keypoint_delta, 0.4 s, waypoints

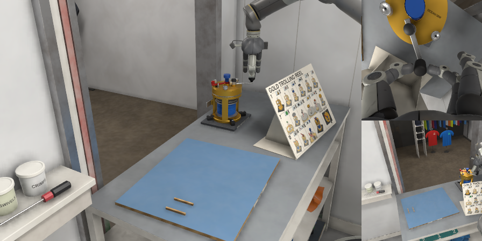R 307 493 1564, 0 100 0, 18 0 98, 30, tips 0 -30 158, 30 95 176, 0 24 160, -30 95 176. Base. Camera 1522, -2 41 91, 100 4 0

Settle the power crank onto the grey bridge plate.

R500500500497500483503500515t500494500i500526483m500510500r500527484 B500500500
